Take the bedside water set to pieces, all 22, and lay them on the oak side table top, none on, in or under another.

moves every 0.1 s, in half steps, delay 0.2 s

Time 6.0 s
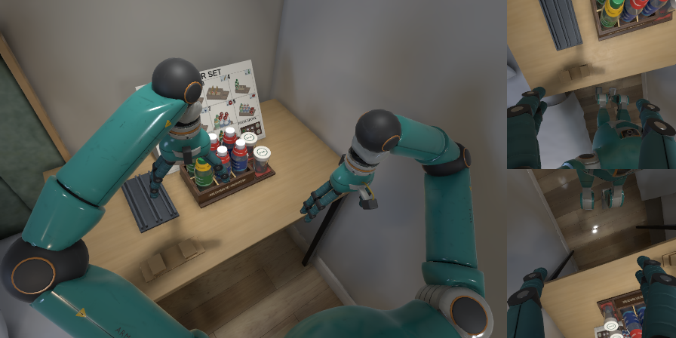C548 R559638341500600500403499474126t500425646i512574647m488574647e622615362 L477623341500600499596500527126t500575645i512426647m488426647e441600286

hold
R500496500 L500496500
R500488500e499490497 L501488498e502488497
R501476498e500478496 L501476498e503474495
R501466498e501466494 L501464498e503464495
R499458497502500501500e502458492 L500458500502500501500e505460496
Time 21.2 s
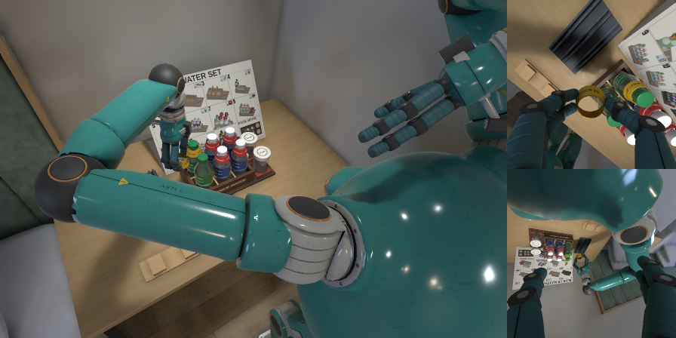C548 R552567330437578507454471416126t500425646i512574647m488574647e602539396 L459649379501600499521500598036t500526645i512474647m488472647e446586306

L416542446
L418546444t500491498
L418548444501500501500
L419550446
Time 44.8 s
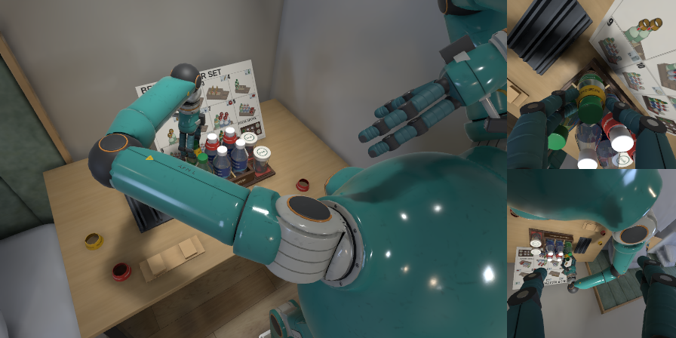C548 R552567330437578507454471416126t500425646i512574647m488574647e602539396 L467659403500600500520500598038t500528646i512474647m488472647e451597331

Li500505499m500507498
L500490500
L500468500
L500446500
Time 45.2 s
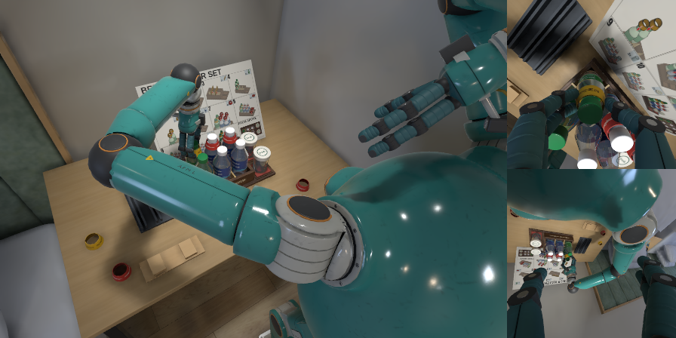C548 R552567330437578507454471416126t500425646i512574647m488574647e602539396 L467659403500600500520500598036t500527645i512474646m488473647e451597331

L500436500e501464499
L491446495
L476470485
L454496473500500500500
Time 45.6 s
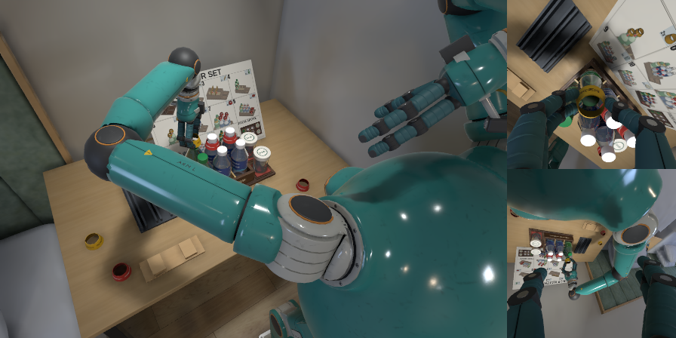C548 R552567330437578507454471416126t500425646i512574647m488574647e602539396 L467648403500600500520500598036t500527645i512475646m488473646e451592330

L432516461
L421532453
L417540451
L417544451
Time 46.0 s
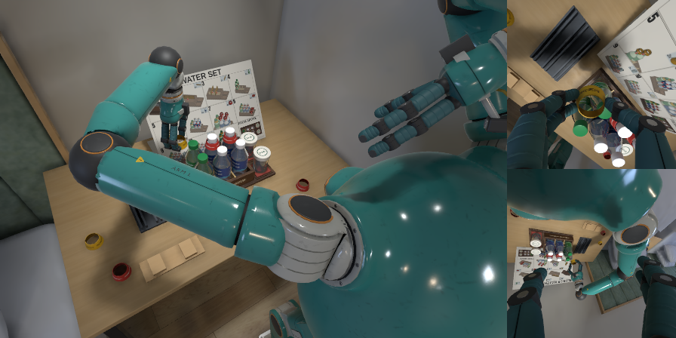C548 R552567330437578507454471416126t500425646i512574647m488574647e602539396 L456648397500600500520500598036t500527645i512475646m488473646e449590324

L418548453
L418552453
L419554454
L422554454
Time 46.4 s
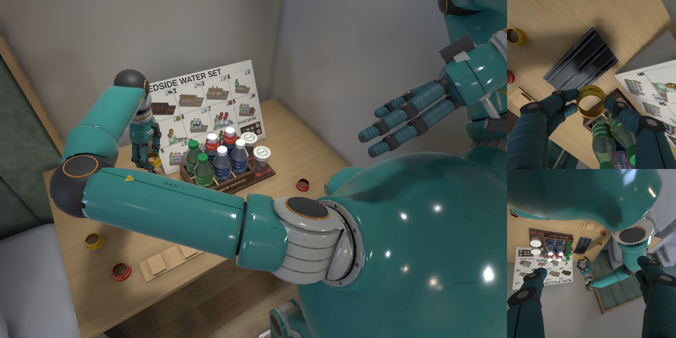C548 R552567330437578507454471416126t500425646i512574647m488574647e602539396 L438658386500600500520500598036t500527645i512475646m488473646e446593313

L424558456
L425562457
L429568458
L438570464
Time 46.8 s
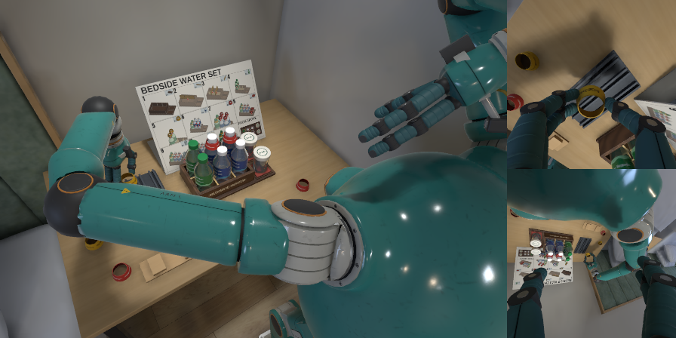C548 R552567330437578507454471416126t500425646i512574647m488574647e602539396 L421670376501600500520500598036t500527645i512475646m488473646e445596307

L447570469
L461564477t500493498m500506499
L477556487t500492498i500505499m500507499
L489542495t500493498m500506499
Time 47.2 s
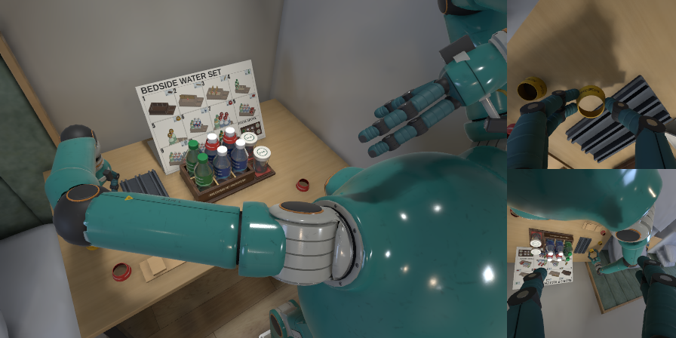C548 R552567330437578507454471416126t500425646i512574647m488574647e602539396 L408685368501600500520500598036t500527645i512475646m488473646e445604307

L496530499t500494499i500504499
L500518500
L501508501501502501500
hold
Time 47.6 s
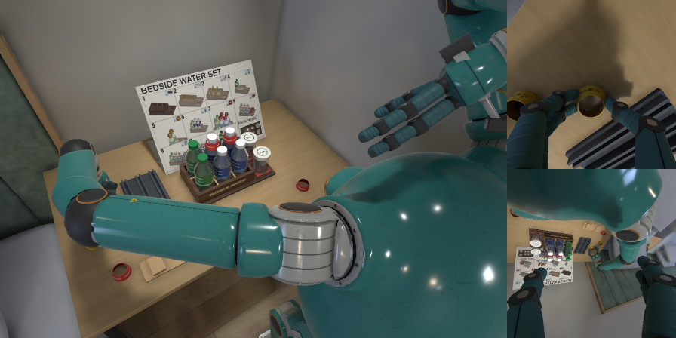C548 R552567330437578507454471416126t500425646i512574647m488574647e602539396 L406694367501600500520500598036t500527645i512475646m488473647e446609310

Lt500492498i500505498m500507498
Li500506499
Lt500496499i500503499m500504499
Lt500501500i500500501m500500501
L501500499t500502500i500498500m500499500
Lt500503500i500497500m500497500
L501486501t500504500i500496500m500496500
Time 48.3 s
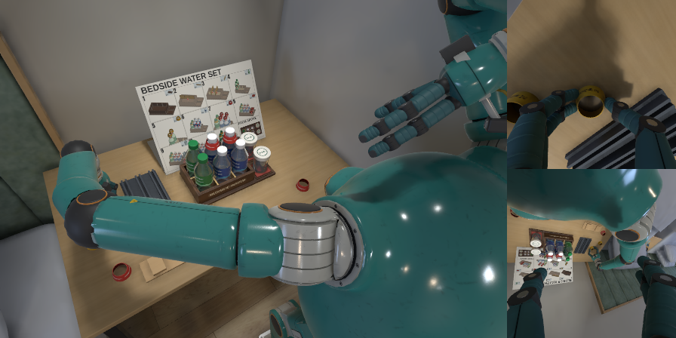C548 R552567330437578507454471416126t500425646i512574647m488574647e602539396 L406694367500600501521499598037t500527645i512474647m488472647e446609309

L501458501497500500500t500507500i500493500m500494500
L506436505t500505500m500496500
L517432511
L536434520e497458492
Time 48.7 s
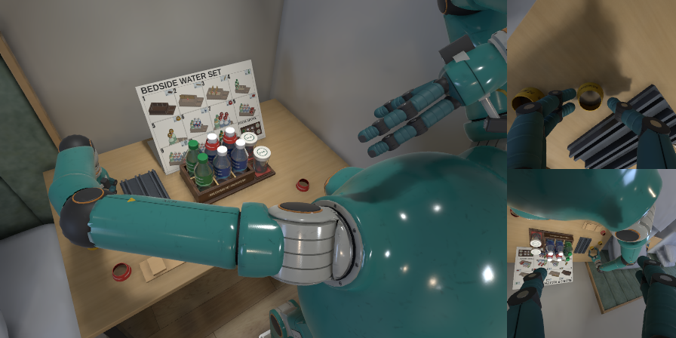C548 R552567330437578507454471416126t500425646i512574647m488574647e602539396 L406688367500600500521500598048t500533645i512469647m488467647e446607309

L555432532
L571434542
L579438547
L581444549
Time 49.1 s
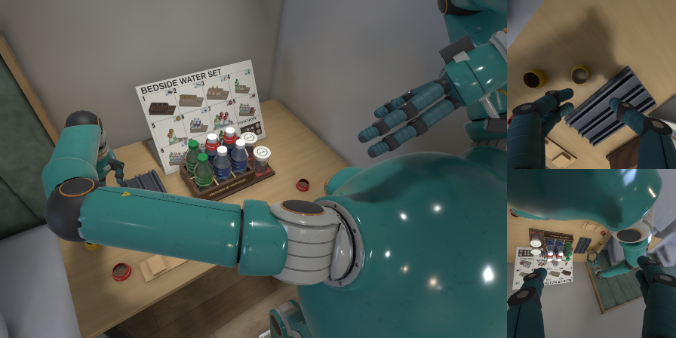C548 R552567330437578507454471416126t500425646i512574647m488574647e602539396 L415674373499600500521500598051t500534645i512466647m488466647e445599306

L582450550
L584454551i500501500m500501500
L585456553
L588458553
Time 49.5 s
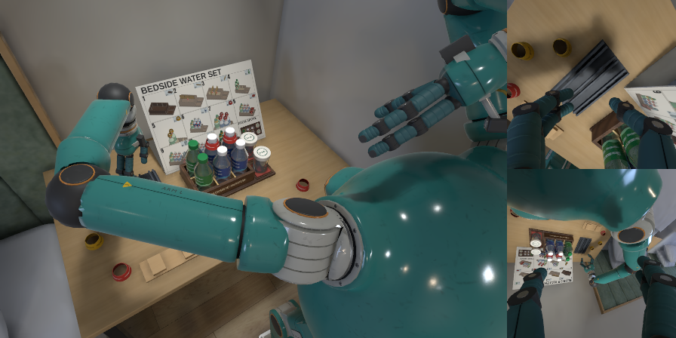C548 R552567330437578507454471416126t500425646i512574647m488574647e602539396 L433662384499600500521500598051t500534645i512466647m488466647e445594310

L588462553
L588466553
L589468554e520490560
L589470554
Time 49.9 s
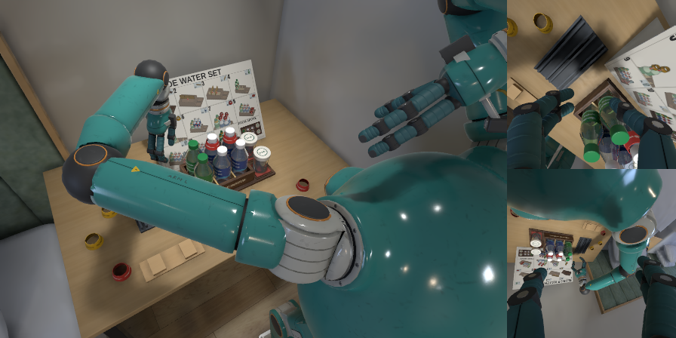C548 R552567330437578507454471416126t500425646i512574647m488574647e602539396 L452653395499600500521500598051t500535645i512467647m488467647e447593319

L588474553499498499500
L582482547
L569490540
L549502530
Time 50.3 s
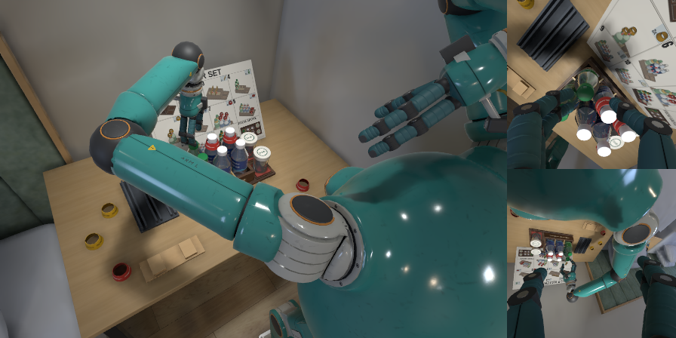C548 R552567330437578507454471416126t500425646i512574647m488574647e602539396 L471647407500600499520501598051t500535645i512467647m488467647e452591333

L530512518
L514514508
hold
hold
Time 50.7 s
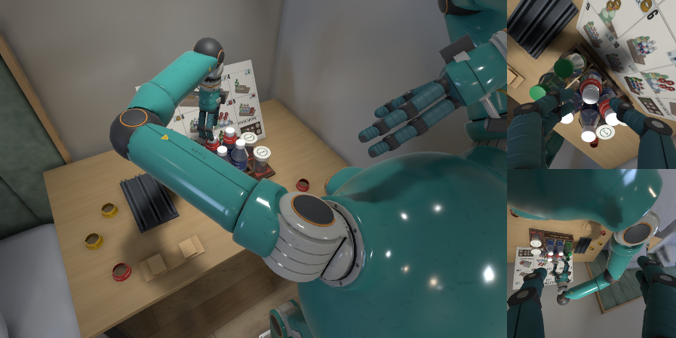C548 R552567330437578507454471416126t500425646i512574647m488574647e602539396 L480648412500600499520501598051t500535645i512467647m488467647e457592342

L500500500
hold
L500508500
L500522500503502500500
L500536500
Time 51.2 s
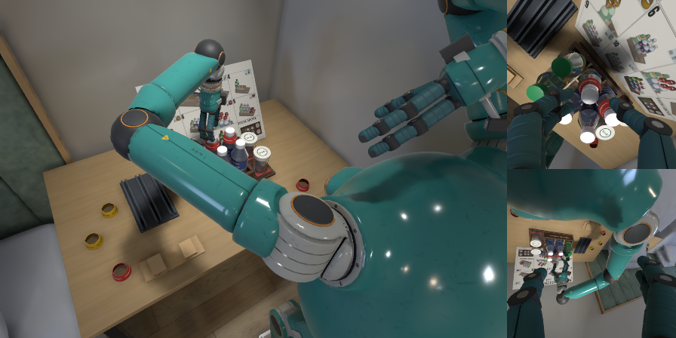C548 R552567330437578507454471416126t500425646i512574647m488574647e602539396 L480648413500600499520501598051t500535645i512467647m488467647e457593342

L499544499
L499542499
L499532499
L500520500
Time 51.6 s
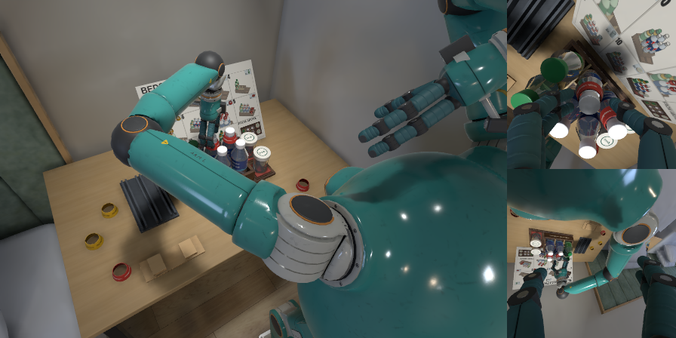C548 R552567330437578507454471416126t500425646i512574647m488574647e602539396 L480656412500600500521500598051t500535645i512467647m488467647e457596342

hold
hold
Lt500496500i500504500m500505500
Lt500489500i500510500m500511500
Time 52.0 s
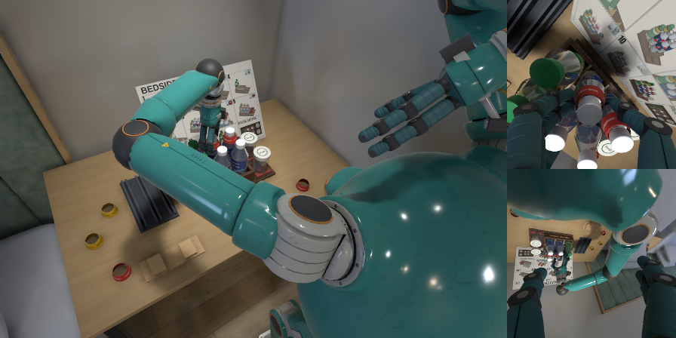C548 R552567330437578507454471416126t500425646i512574647m488574647e602539396 L480660412500600500521500598051t500535645i512467647m488467647e457598342

Lt500497500i500503500m500503500
Lt500495499i500504499m500504499
Lt500494498i500504499m500506498
Lm500506498
Lt500492498i500506499m500508498
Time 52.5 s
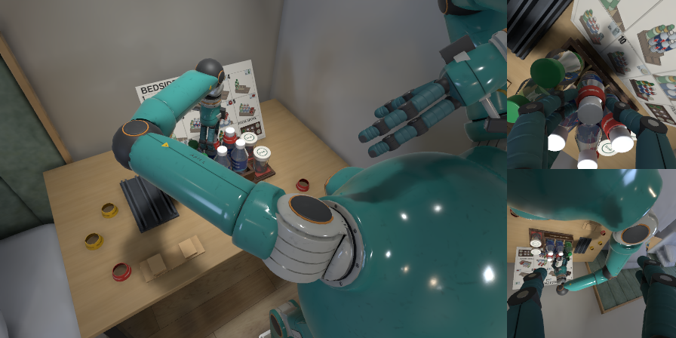C548 R552567329437578507454471416126t500425646i512574647m488574647e602539396 L480660412500600500521500598039t500529645i512473646m488472647e457598342

hold
hold
L500478500t500496499i500503499m500506499
L500454500
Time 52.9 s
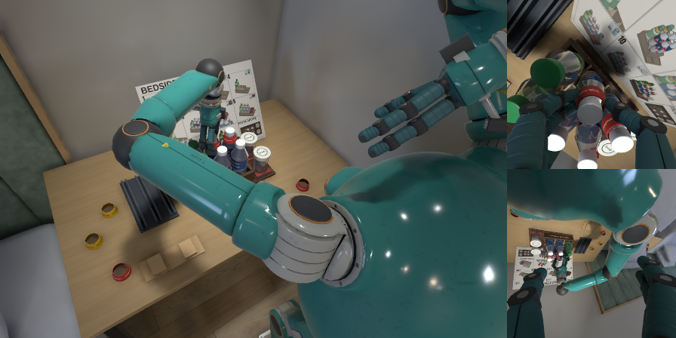C548 R552567330437578507454471416126t500425646i512574647m488574647e602539396 L480660412500600500521500598036t500527645i512474646m488473646e457598342

L500438500
L503438497i500503500
L515452490
L531472479
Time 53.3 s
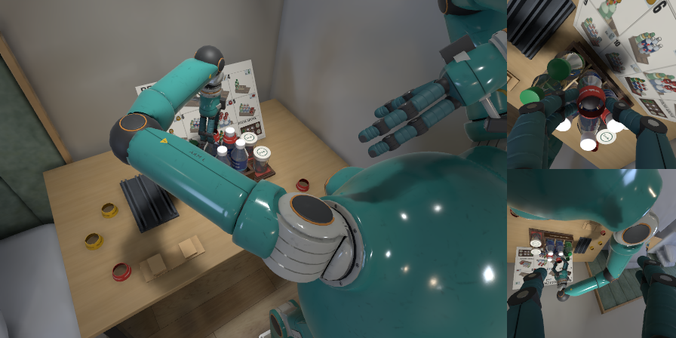C548 R552567330437578507454471416126t500425646i512574647m488574647e602539396 L480650412500600501521499598037t500528645i512475646m488473646e456595341

L553492465
L572504450
L582518442
L582526442t500494499i500504499e499504499
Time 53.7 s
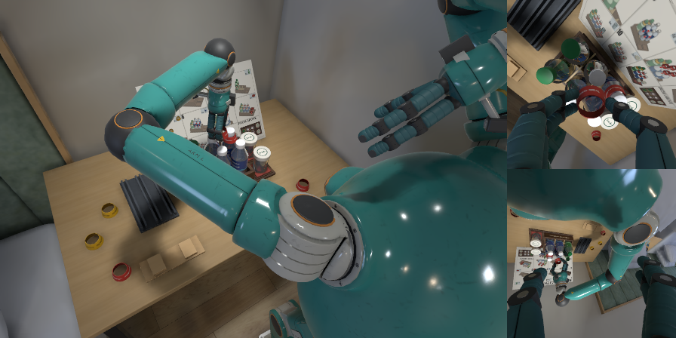C548 R552567330437578507454471416126t500425646i512574647m488574647e602539396 L489645407500600501521499598037t500528645i512475646m488473646e456591340

L580536444t500493499m500506499e502508504
L579542445t500492499i500505499m500507499
L576552445t500494499i500504499m500506499
L571560448t500495499i500503499m500505499
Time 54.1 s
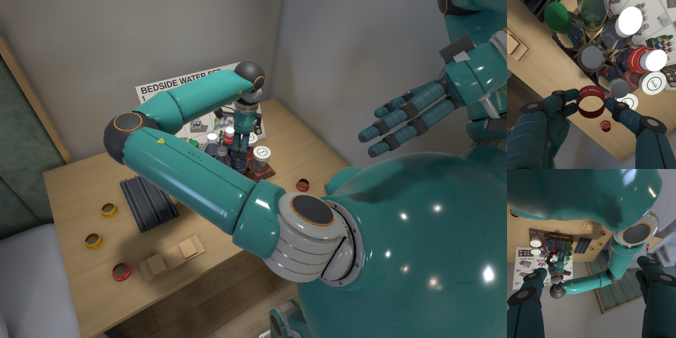C548 R552567330437578507454471416126t500425646i512574647m488574647e602539396 L507651394499600501521499598036t500527645i512475646m488473647e455592339

L565568454
L560574460
L551582466
L542590471
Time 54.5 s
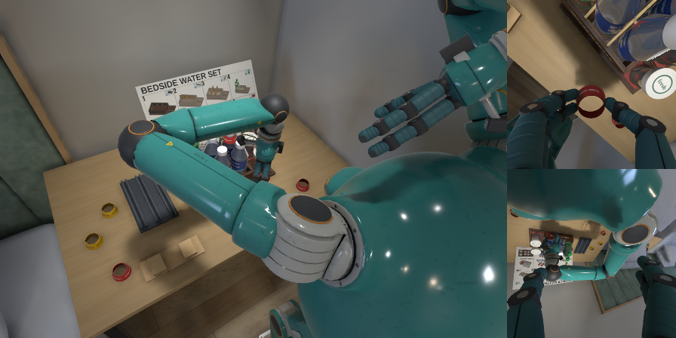C548 R552567330437578507454471416126t500425646i512574647m488574647e602539396 L522664384500600501521499598036t500527645i512475646m488473647e458600344

L529588478
L518582487
L508568494e511538502
L504554498500500500500i500504499m500506498e508526500
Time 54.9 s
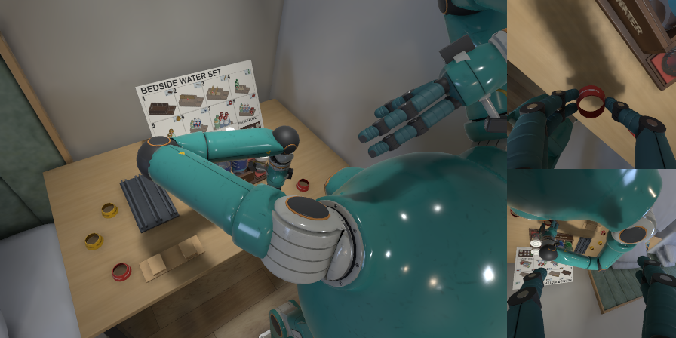C548 R552567330437578507454471416126t500425646i512574647m488574647e602539396 L530683378500600500521500598036t500527645i512475646m488473647e462613347

L500538500i500503500m500505499
L500524500
L500512500i500503499
Li500504499
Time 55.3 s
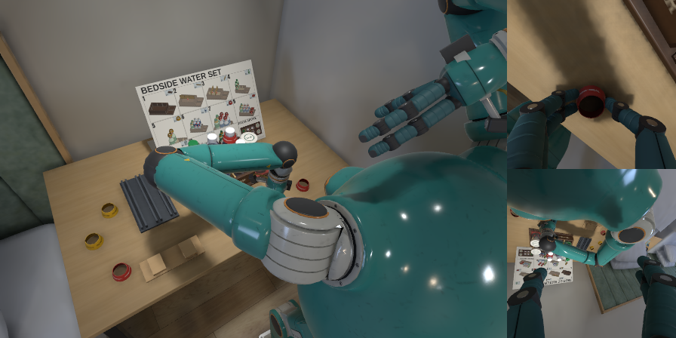C548 R552567329437578507454471416126t500425646i512574647m488574647e602539396 L531694378500600500521500598036t500527645i512475646m488473647e464620347

Lt500494499m500507499
Lt500493498i500505499
Lt500495499i500504499m500506499
Lt500498500i500501500m500502500
L500502500t500501500i500499500m500499500
Lt500502500i500498500m500498500
L500498500t500503500i500496500m500496500
L500474497t500504500i500495500m500495500
L497446500t500506500i500494500m500494500
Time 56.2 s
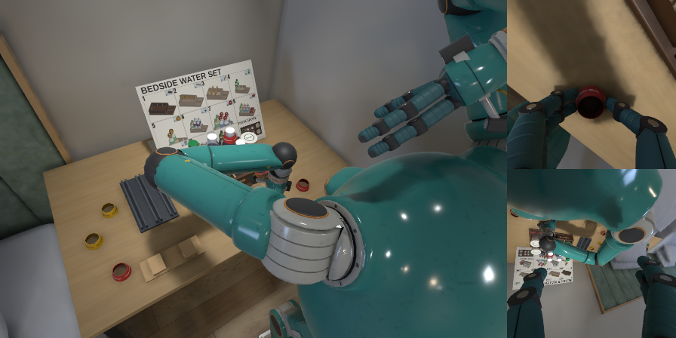C548 R552567330437578507454471416126t500425646i512574647m488574647e602539396 L531694378500600500521500598040t500529645i512473646m488472646e464621347

L492430509m500497500
L485428519
L471426536
L459424549t500500501
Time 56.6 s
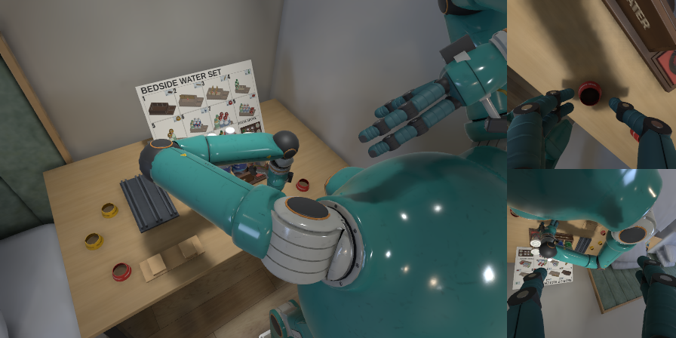C548 R552567329437578507454471416126t500425646i512574647m488574647e602539396 L530683379500600501521499598051t500534645i512467646m488466646e463615348

L451428558t500499500
L447434562t500499500
L445438564
L444442565m500501500
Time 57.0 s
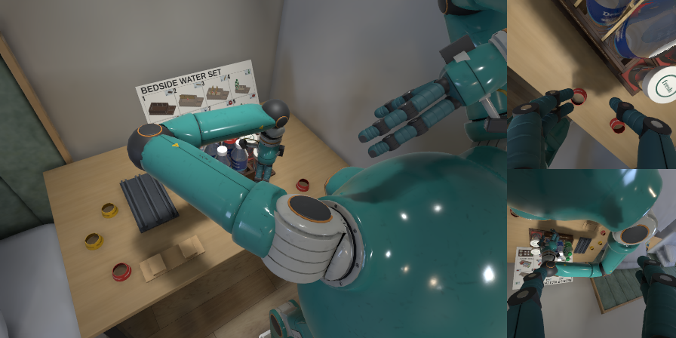C548 R552567330437578507454471416126t500425646i512574647m488574647e602539396 L521667390500600500521500598051t500535646i512467646m488466646e460604346

L444446568
L441448571
L441454568
L444462565
